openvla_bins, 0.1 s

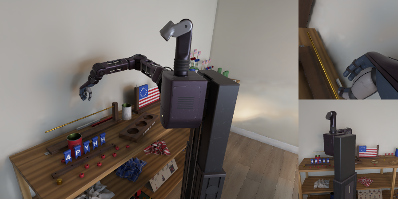R -380 -4 1148, 2 95 32, -98 -5 19, 22, tips 13 23 104, 18 57 105, 3 58 105, -10 57 102, -23 59 92. Base. Camera 701, 3 -93 -37

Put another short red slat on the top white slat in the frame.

128 133 141 126 135 130 56 128 132 127 129 125 127 128 126 128 128 128 128 128 128 128 128 128 128
